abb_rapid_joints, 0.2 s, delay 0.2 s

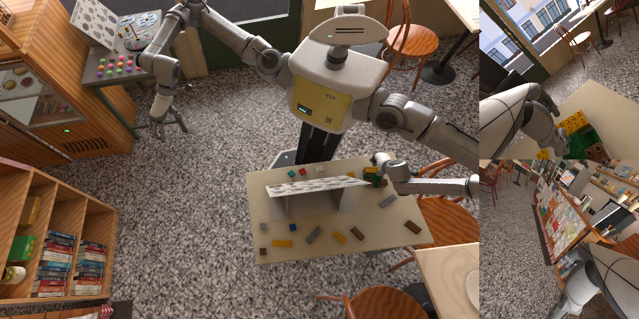R joints 65 112 -57 112 -83 56 -157, 502 -439 477, 0 0 -100, 100 0 0, 104, tips 9 -10 133, 25 112 135, 6 113 135, -11 113 131. L joints 16 90 -98 131 -109 37 72, 0 335 76, 0 0 -100, 83 55 0, 13, tips 16 -30 122, 18 -71 124, 7 -47 80, -11 -43 71. Torso joints 791. Base. Camera 760 184 1268, -32 -34 -88, -57 81 -11
T_ROB_R: MoveAbsJ [64.8,112.1,-57.2,112.3,-82.6,55.9,-156.6], vmax, fine, tool0;
T_ROB_R: g_MoveTo 103.7;
T_ROB_R: Set_thumb [8.8,-10.0,133.1];
T_ROB_R: Set_index [24.9,112.3,134.9];
T_ROB_R: Set_middle [6.5,112.7,135.3];
T_ROB_R: Set_ring [-11.4,113.1,131.3];
T_ROB_L: MoveAbsJ [15.7,89.6,-97.9,131.2,-109.2,37.0,72.0], vmax, fine, tool0;
T_ROB_L: g_MoveTo 13.1;
T_ROB_L: Set_thumb [16.3,-29.9,121.9];
T_ROB_L: Set_index [17.7,-71.4,123.5];
T_ROB_L: Set_middle [7.0,-47.0,79.9];
T_ROB_L: Set_ring [-10.7,-43.3,71.2];
Set_torso [790.9];
Set_base [0.0,0.0,0.0];

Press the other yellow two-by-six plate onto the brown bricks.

T_ROB_L: MoveAbsJ [19.9,92.5,-96.4,128.0,-96.7,39.0,61.1], vmax, fine, tool0;
T_ROB_L: g_MoveTo 8.5;
T_ROB_L: Set_thumb [16.4,-32.3,122.0];
T_ROB_L: Set_index [17.9,-67.2,123.2];
T_ROB_L: Set_middle [6.0,-47.0,79.6];
T_ROB_L: Set_ring [-10.6,-43.3,69.9];
